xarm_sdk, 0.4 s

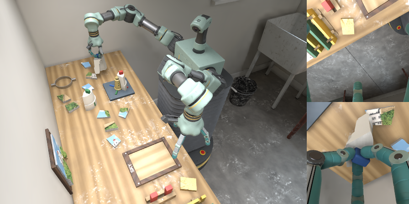R 544 -365 179, 0 -1 -100, 37 -93 1, 12, tips 0 -13 143, 13 6 143, -13 7 143. L 393 498 304, 0 0 -100, 0 -100 0, 142, tips 0 82 147, 71 -41 147, -71 -41 147. Base. Camera 704 852 994, -29 -62 -73, -91 40 2
right.set_servo_cartesian([544.2, -364.5, 178.5, 179.6, 0.3, 21.9])
right.set_gripper_position(69)
right.move_thumb(0.0, -12.8, 142.6)
right.move_index(12.9, 6.2, 143.2)
right.move_middle(-12.7, 6.7, 143.3)
left.set_servo_cartesian([392.7, 498.1, 304.2, 180.0, 0.2, -0.1])
left.set_gripper_position(850)
left.move_thumb(0.0, 82.0, 146.6)
left.move_index(71.1, -41.1, 146.5)
left.move_middle(-71.1, -41.0, 146.5)
base.move(0.0, 0.0, 0.0)

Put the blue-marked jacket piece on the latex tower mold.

right.set_servo_cartesian([525.3, -251.7, 168.5, 179.9, 0.1, 21.9])
right.set_gripper_position(86)
right.move_thumb(0.0, 8.2, 129.1)
right.move_index(-16.1, -8.9, 119.3)
right.move_middle(17.0, -8.8, 118.5)
left.set_servo_cartesian([392.8, 499.1, 303.8, 179.9, 0.1, -0.1])
